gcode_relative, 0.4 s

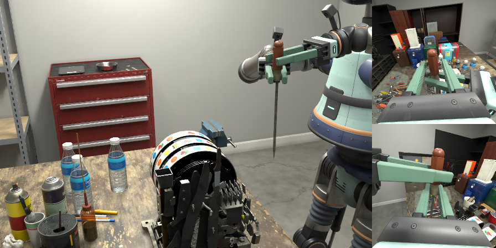R 493 254 1315, 41 91 -5, 91 -41 -1, 20. L 494 242 1360, 99 0 -16, 0 -100 0, 42. Camera 941 1044 1540, -25 -90 -35, -96 28 -2

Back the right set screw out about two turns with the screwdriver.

T1 G91 G1 X-0.1 Y0.2 Z-1.1 A0.1 B0.0 C9.6 S0.4
T2 G91 G1 X1.7 Y-1.0 Z7.1 A1.9 B9.2 C-12.6 S41.8
